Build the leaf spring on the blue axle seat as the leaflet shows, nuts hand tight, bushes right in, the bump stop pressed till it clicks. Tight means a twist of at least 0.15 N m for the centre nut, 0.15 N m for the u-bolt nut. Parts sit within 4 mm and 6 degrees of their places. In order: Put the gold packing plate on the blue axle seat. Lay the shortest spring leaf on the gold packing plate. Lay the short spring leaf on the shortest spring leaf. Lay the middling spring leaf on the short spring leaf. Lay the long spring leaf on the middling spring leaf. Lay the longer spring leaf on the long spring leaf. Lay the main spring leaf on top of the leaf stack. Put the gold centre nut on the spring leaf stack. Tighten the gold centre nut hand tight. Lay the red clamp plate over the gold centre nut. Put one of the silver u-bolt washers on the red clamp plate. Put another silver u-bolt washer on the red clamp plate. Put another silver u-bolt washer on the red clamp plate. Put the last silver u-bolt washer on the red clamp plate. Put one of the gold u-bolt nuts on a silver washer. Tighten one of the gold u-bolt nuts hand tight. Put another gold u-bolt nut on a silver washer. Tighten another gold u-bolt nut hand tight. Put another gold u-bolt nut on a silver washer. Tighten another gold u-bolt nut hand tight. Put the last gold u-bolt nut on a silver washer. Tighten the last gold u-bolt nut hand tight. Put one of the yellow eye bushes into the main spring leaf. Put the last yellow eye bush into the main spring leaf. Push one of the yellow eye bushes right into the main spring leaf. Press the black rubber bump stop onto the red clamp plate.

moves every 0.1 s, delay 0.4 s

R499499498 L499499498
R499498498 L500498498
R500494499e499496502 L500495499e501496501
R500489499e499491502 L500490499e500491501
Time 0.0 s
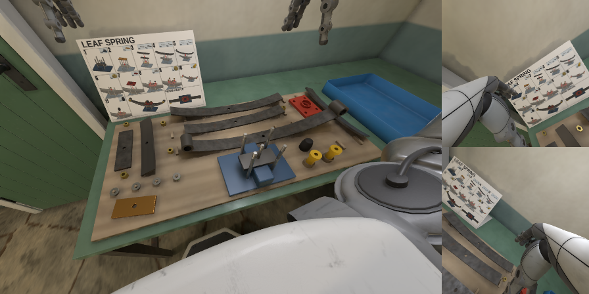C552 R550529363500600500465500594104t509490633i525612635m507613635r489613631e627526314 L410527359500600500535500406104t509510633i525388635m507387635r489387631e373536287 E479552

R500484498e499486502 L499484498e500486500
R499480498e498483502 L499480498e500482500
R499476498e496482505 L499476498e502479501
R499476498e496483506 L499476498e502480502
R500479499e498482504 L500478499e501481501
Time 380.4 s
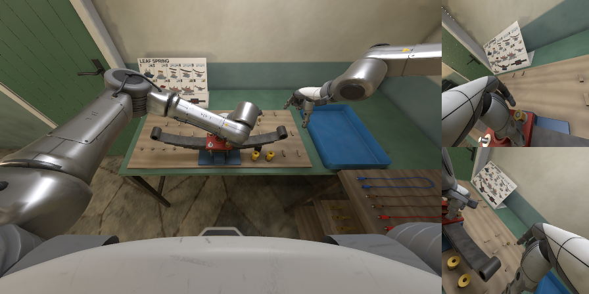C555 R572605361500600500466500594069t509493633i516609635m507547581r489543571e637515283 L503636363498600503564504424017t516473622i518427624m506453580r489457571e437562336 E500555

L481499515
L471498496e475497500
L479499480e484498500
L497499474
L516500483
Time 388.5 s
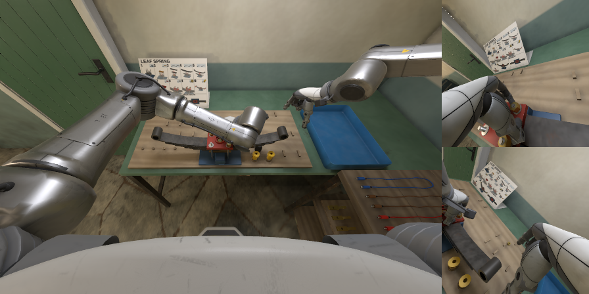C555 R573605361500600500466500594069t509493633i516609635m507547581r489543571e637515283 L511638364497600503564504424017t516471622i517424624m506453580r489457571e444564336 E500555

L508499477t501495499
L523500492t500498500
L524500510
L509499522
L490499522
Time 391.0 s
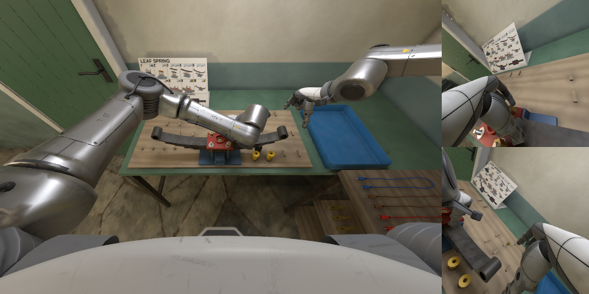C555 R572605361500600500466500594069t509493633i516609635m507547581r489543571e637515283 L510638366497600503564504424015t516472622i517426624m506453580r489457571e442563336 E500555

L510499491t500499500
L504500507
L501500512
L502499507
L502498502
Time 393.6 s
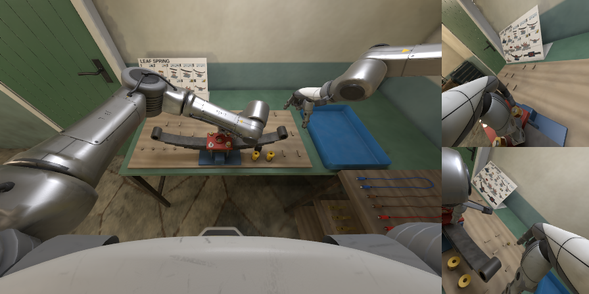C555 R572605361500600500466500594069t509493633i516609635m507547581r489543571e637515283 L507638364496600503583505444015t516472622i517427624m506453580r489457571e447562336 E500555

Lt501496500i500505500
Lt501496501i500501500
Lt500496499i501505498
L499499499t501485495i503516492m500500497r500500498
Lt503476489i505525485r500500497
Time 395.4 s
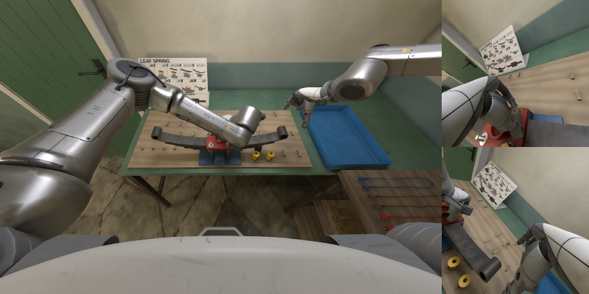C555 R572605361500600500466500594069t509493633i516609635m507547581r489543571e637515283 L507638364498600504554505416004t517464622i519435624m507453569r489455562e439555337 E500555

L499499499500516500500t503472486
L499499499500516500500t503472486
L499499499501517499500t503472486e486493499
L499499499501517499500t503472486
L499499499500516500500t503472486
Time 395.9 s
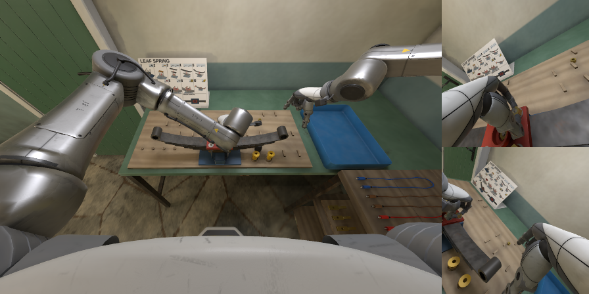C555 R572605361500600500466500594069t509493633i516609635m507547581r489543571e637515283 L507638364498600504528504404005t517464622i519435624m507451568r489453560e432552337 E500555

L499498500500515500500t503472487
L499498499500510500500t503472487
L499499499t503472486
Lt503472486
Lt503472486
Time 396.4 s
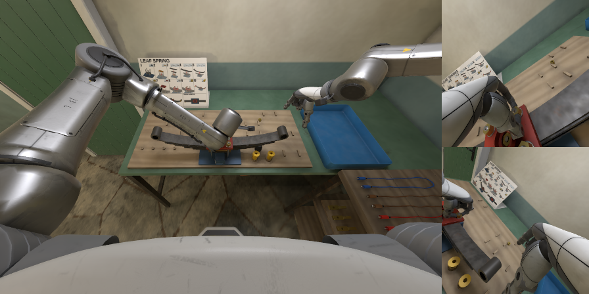C555 R573605361500600500466500594069t509493633i516609635m507547581r489543571e638515283 L507637364500600504500504400005t517464622i519435624m507451568r489453560e426549336 E500555

Lt503472486
Lt503472486
Lt503472486
Lt503472486
Lt503472486
Lt503472486
L499499499501502500500t503472486
L499499499501506500500t503472486
L499499499500509500500t503472486
L498499499500510500500t503472486
L499499499501510500500t503472486
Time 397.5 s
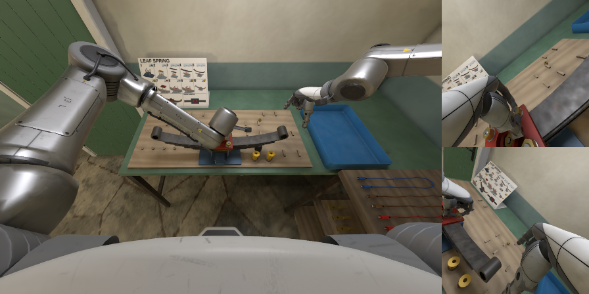C555 R572605361500600500466500594069t509493633i516609635m507547581r489543571e637515283 L507637364500600504494504400005t517464622i519435624m507451568r489453560e425549336 E500555

L499499499501507500500t503472486
Lt503472486
Lt503472486
Lt503472486
Lt503472486
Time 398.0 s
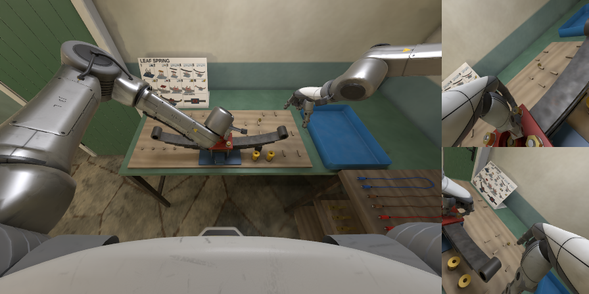C555 R573605361500600500466500594069t509493633i516609635m507547581r489543571e638515283 L507637364500600505480504402005t517464622i519435624m507451568r489453560e421548335 E500555

Lt503472486
Lt503472486
Lt503472486
Lt503472486
Lt503472486
Lt503478491i504521489
Lt501492498i501508497
Lt500501500i501500500
Li501500500
Lt500501500i501500500
Li500500499
Lt500503499i500498499
Lt499504499i499496499
Lt499505499
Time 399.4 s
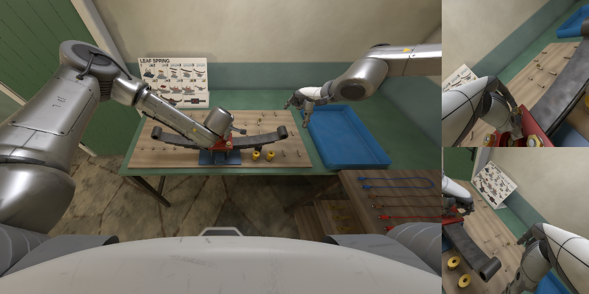C555 R572605361500600500466500594069t509493633i516609635m507547581r489543571e637515283 L507637365500600505479505402008t517466623i519433625m507451568r489453560e421548335 E500555

hold
R498500500t500502500 L498498499i500500501e501497500
R497504504500501500500t501506500i500496500 L497491499i500501500e499492501
R496509509500502500500t501509500i500493500 L495484499t499501501e495485500
R495516516501503500500t501510500i500491500 L485479499500501499500t500499501i500500499m500501504r500502503
R494521523501504500500t502510498i500491500 L473479499499502500500t500498501m500502508r500501505
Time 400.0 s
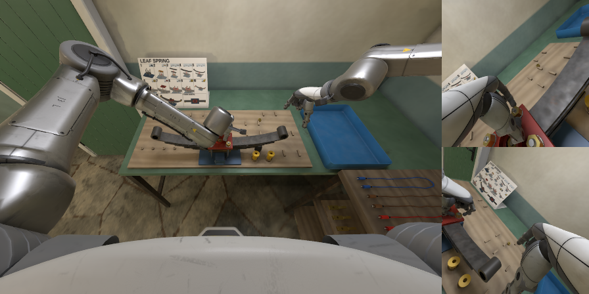C555 R572605361500600500466500594068t509494634i516609635m507547581r489543571e637515283 L507637365500600505479505402014t516471621i518429624m507451568r489453560e421548335 E500555

R492527529501504500500t502510495i500490497 L460481498499502500500m500502508r500501506
R491530533501505500500t502510492i500489493 L452482497499502500500t500498500m500500506r500501506e456479483
R491531534502506500500t502510490i500490490 L448483497499502500500m500500504r500501505
R491531534502506500500t502510493i500491491 L449483497499503500500r500502504
R492532534502505500500t502510497i501491495 L449483497m500500502e455481472
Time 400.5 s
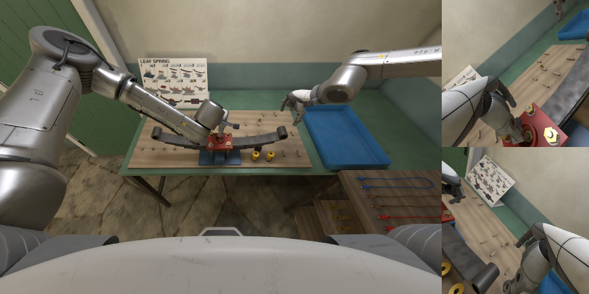C555 R570615371500600501471499596045t512509632i516594635m507547581r489543571e632520295 L496628364501600504477504403012t516470622i518430623m507453575r489455565e409540332 E500555

R492532534502505500500i501490498 L449483497499502501500
R492532534502506500500i501496500 L449483497499502501500
R492532534502506500500t500502500i500496500 L448483497498503501500
R492532534502506500500t499497501i500499500 L448483497e466481462
R493532535503506500500t499501500i501491498m500500498r500500499 L449483497499502500500e470481461
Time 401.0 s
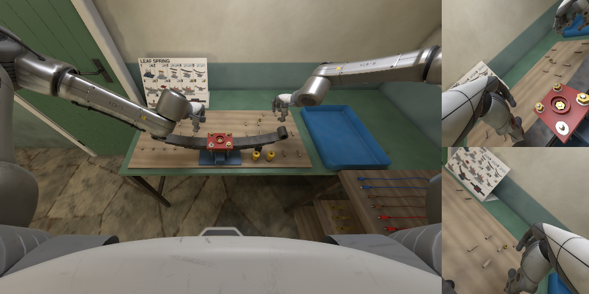C555 R567632389499600501480499598022t515525622i517578624m507547581r489543571e621532311 L470620363501600503473503404011t516469622i518429623m507453580r489457571e386529318 E500555

R493532535503506500500i500499500m499500500r500500501 L450482497499502500500e473482460
R493531534502505500500t501507498i501496499m500500499r500500499 L450482498499503500500e476483460
R494530529502504500500t500502500i499503501m500500501r500500501 L453484498
R495528523502504500500t500501500 L459486498499502501500
R497524513 L469489497
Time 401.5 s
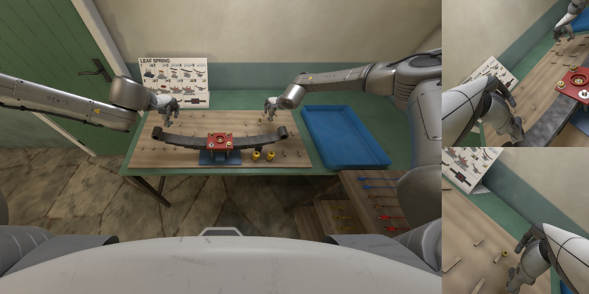C555 R563649408499600503491497600017t515525623i518570623m507547579r489543571e606548323 L444611362500600502469502405011t516469622i518429623m507453580r489457571e367520296 E500555

R500518506i500501500 L479492498e492500485
R501510501 L489496498
hold
R501499499
L501499499
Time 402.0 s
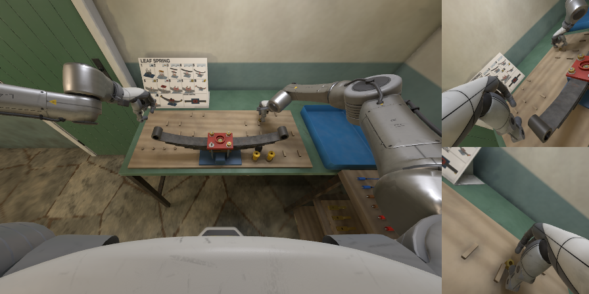C555 R561663418499600503496497600016t516528622i517573624m507547580r489543572e595564328 L425605361500600501466501406011t516469622i518429623m507453580r489457571e359516280 E500555

hold
hold
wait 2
L501499499
L502499499
L503499499
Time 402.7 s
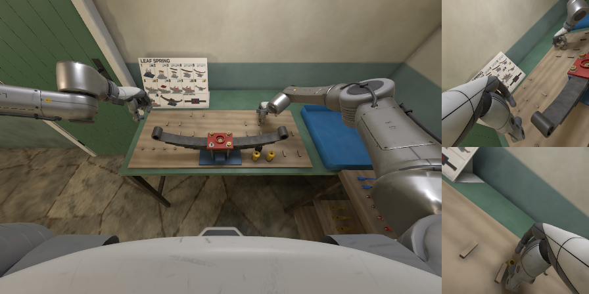C555 R561664419499600504496496600016t516528622i518573624m507547580r489543572e595565328 L423605361500600500466500406011t516469622i518429623m507453580r489457571e358516279 E500555

hold
R500498497
hold
R501499498
R502505497
R502510496500501499500
R501512497
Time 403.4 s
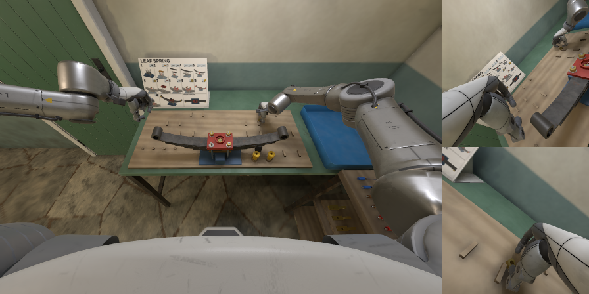C555 R561664419499600504496496600016t516528622i518573624m507547580r489543572e595564328 L424605361500600500466500406011t516469622i518429623m507453580r489457571e358516280 E500555

R500510498
R500506498
hold
hold
Rt500502500i500498500
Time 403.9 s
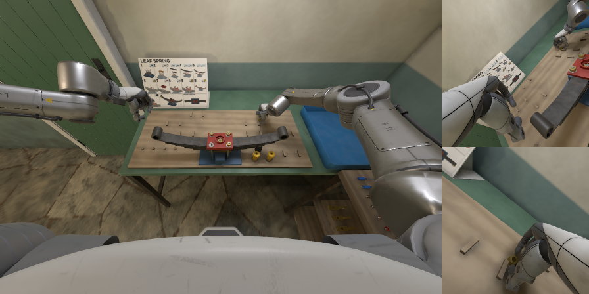C555 R562668418500600504497496600016t516528622i518573624m507547580r489543572e593568328 L424605362500600500466500406011t516469622i518429623m507453580r489457571e358516280 E500555

Rt501505500i501495500
Rt501505500
Rt501505500i501495500
Rt501505500i500495500
Rt501505500i500495500
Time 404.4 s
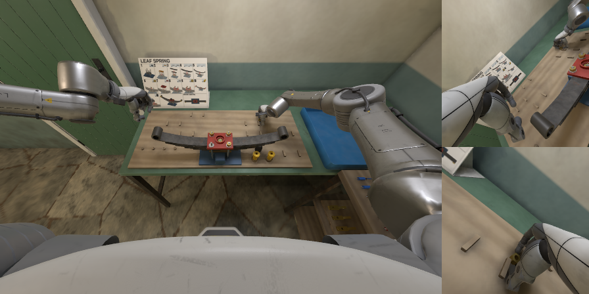C555 R562669418500600504497496600014t516529622i518573624m507547580r489543572e593569328 L424605361500600500466500406011t516469622i518429623m507453580r489457571e358516280 E500555

Rt500502499i500499499
Rt500505498i501495497m500500498r500500498
Rt501508497i502492496m500500496r500500497
Rt501510497i502490496r500500497
Rt500510497m500500497r500500497
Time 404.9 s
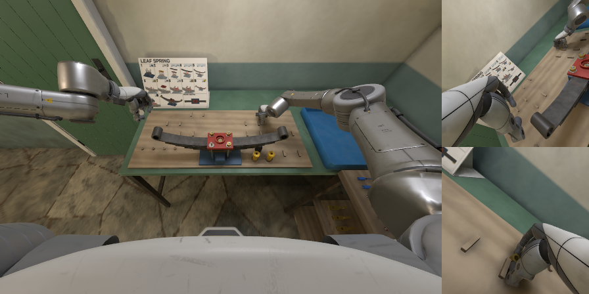C555 R562669418500600504497496600006t517535623i518567624m507547580r489543572e593568328 L424605362500600500466500406011t516469622i518429623m507453580r489457571e358516280 E500555

Rt501510497m500500497r500500497
Rt501510497m500500497r500500497
Rt501510497m500500497r500500497
R500498497t501509497m500500497r500501497
R500492498
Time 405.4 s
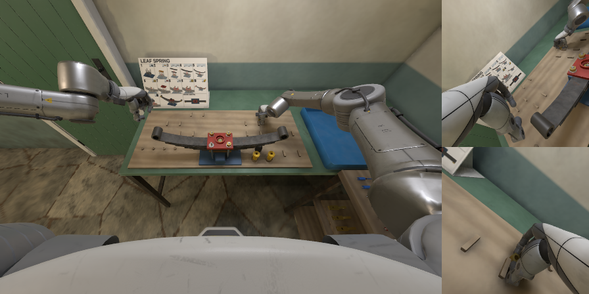C555 R562669418500600504497496600004t517536622i519566623m507547575r489543567e593569328 L424605361500600500466500406011t516469622i518429623m507453580r489457571e358516280 E500555

R500486498t501509497m500500497r500501497
R500482497
R499480496t501509497m500501497r500501498
R495480493500499500500
R489480488500498500500
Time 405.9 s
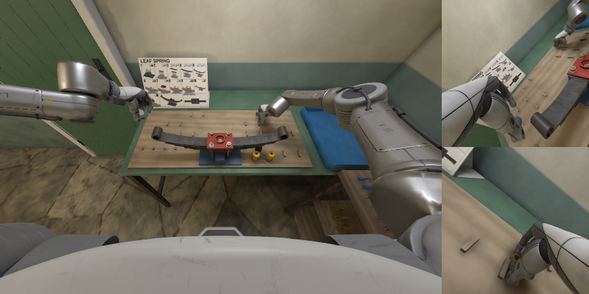C555 R562667418500600504497496600004t517536622i519566623m507547571r489545563e594566328 L424605361500600500466500406011t516469622i518429623m507453580r489457571e358516280 E500555

R484482483500497500500t501509497r499501499
R482483481500497500500
R480484478499496500500
R478485477499496500500e498482502
R477485476499496500500e498482502
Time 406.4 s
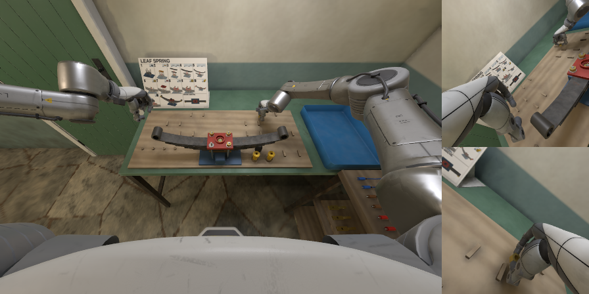C555 R558657414500600505494495600005t517536622i519566623m507548568r489546561e597556328 L424605361500600500466500406011t516469622i518429623m507453580r489457571e358516280 E500555

R475485474499496500500e499486501
R474484473499496499500e500489500
R474482473499495499500e498488501
R473482472499495500500
R471482471499495500500
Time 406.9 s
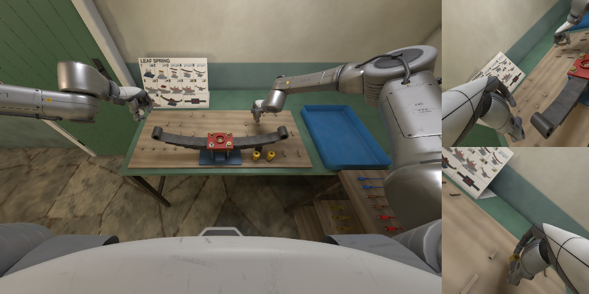C555 R546650403500600505487495599005t517536622i519566623m507548568r488546560e599546328 L424605362500600500466500406011t516469622i518429623m507453580r489457571e358516280 E500555

R470481471499495500500
R470482470499495500500
R470481470499495500500
R470481469499494500500
R470481469499494500500
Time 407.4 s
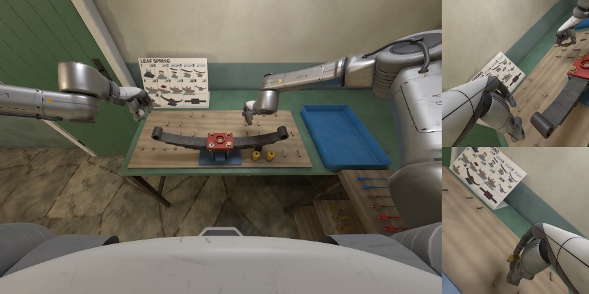C555 R531641389500600504479496598005t517536622i519566623m507548568r488546560e598539328 L424605362500600500466500406011t516469622i518429623m507453580r489457571e358516280 E500555

R470481469499495500500
R469481470500495500500
R470483470500495500500
R469487468499494500500e479491506
R468490468499494500500
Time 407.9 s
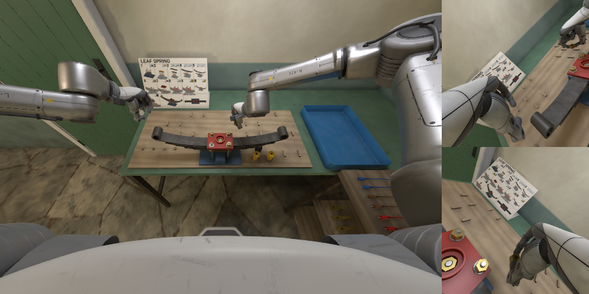C555 R515631374500600504469496595005t517536622i519566623m507548568r488546560e594533329 L424605362500600500466500406011t516469622i518429623m507453580r489457571e358516280 E500555

R468496468499494499500
R469500469500494499500
R472505471500495500500
R477509476499496501500
R486513484
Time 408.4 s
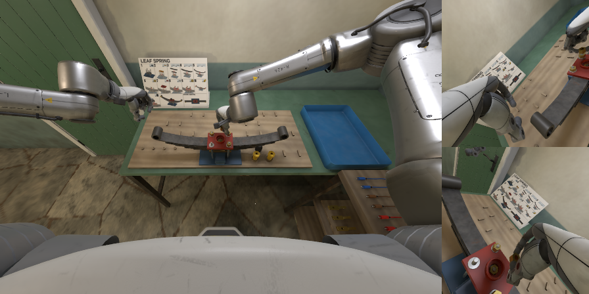C555 R498625358500600503460497592005t517536622i519566623m507548568r488546560e583529332 L424605362500600500466500406011t516469622i518429623m507453580r489457571e359516280 E500555

R494514492500499500500
R499509497
hold
hold
hold
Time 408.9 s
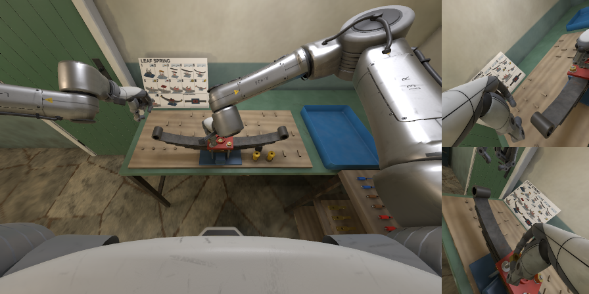C555 R488630348500600503455498589005t517536622i519566623m507548568r488546560e574535335 L424605362500600500466500406011t516469622i518429623m507453580r489457571e359516280 E500555

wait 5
R502500499
hold
hold
hold
R504500500
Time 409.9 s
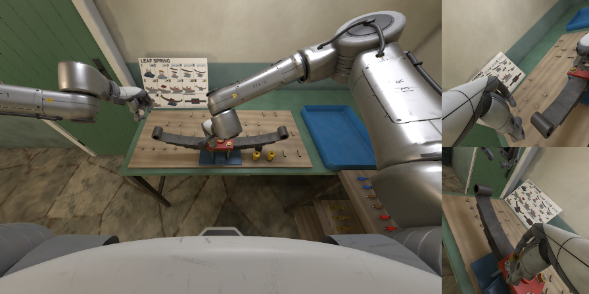C555 R488631348500600503454497589005t517536622i519566623m507548568r488546560e574536335 L424605362500600500466500406011t516469622i518429623m507453580r489457571e359516280 E500555

R506501501501500500500
hold
hold
hold
hold
hold
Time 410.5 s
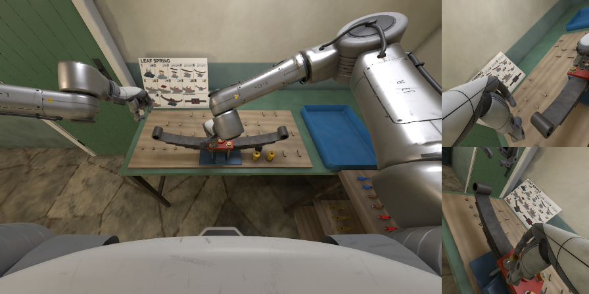C555 R489632349500600503454497589005t517536622i519566623m507548568r488546560e575536335 L424605362500600500466500406011t516469622i518429623m507453580r489457571e359516280 E500555

hold
R501504499
R501508498
R501510498
R501509498
hold
R501501499
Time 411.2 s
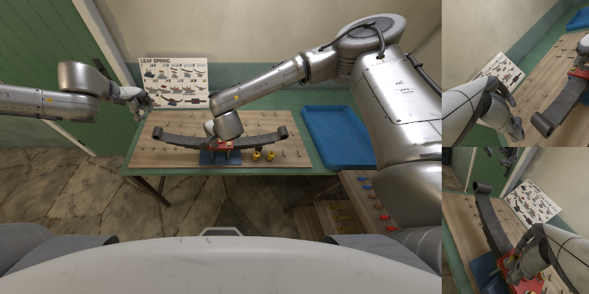C555 R489634349500600504454497589005t517536622i519566623m507548568r488546560e574538335 L424605362500600500466500406011t516469622i518429623m507453580r489457571e359516280 E500555

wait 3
Rt500505499i500496499
Rt500501500i500499500
Rt500499500i500501500
hold
Rt500499500i500501500
Rt500499500i500501500
Rt499495500i499505500m500500501r500500501
Rt499493500i499505500m500499506r500498505
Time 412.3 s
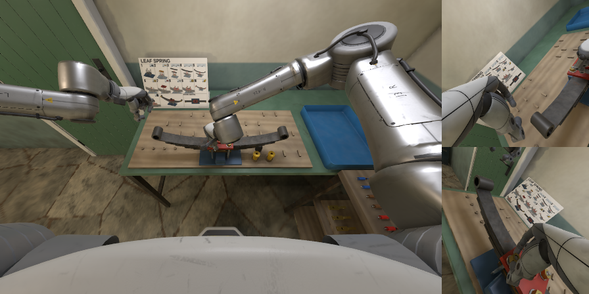C555 R489636349500600504454497589008t517534622i519568624m507548568r488546560e574540336 L424605362500600500466500406011t516469622i518429623m507453580r489457571e359516280 E500555

Rt499495500r501497507
Rm500500507r501497507
R500499499500498501500m500500506r501499506
R500499499500496501500m500500505r500500504
R501499499501494501500m500500503
R502498499501492501500m500500502
R501499499500491501500r500500501
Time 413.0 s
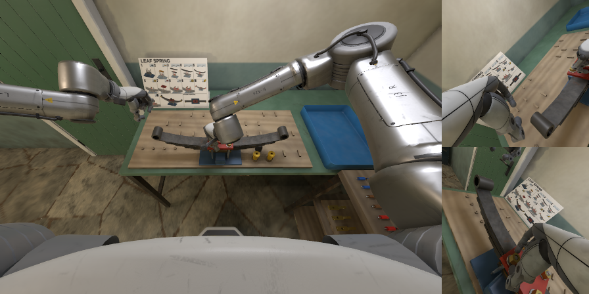C555 R489636349500600503454497589016t516528622i518573624m507547575r489543568e574540336 L424605362500600500466500406011t516469622i518429623m507453580r489457571e359516280 E500555

R501499499500492501500
R499499497500495501500
R495499494
R495499490
R500499486
